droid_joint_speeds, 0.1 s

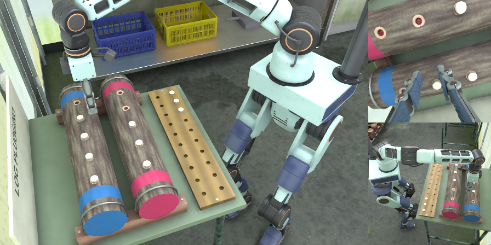R joints -118 -62 -117 67 -54 79 19, 553 -338 182, 1 -1 -100, 41 91 -1, 32. Torso joints 357. Base. Camera 893 420 887, -49 -51 -71, -72 69 0

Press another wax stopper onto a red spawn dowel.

[0.68, 0.40, 0.20, 1.13, 0.08, -0.37, 0.27, 0.77, 0.000, 0.000, 0.000, 0.00]
